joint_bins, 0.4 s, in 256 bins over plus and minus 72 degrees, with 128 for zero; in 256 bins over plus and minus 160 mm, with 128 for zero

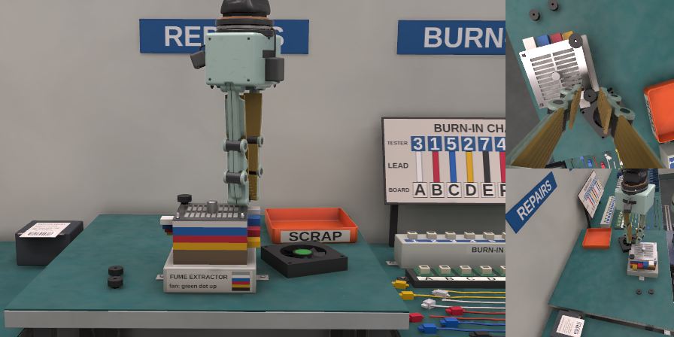R joints 32 41 111 0 28 -11, 638 -384 136, 0 0 -100, -36 -93 0, 31. Torso joints 163. Base. Camera 613 602 334, 1 -99 -17, -100 -1 0

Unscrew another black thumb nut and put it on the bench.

128 128 128 128 128 128 23 128 128 128 128
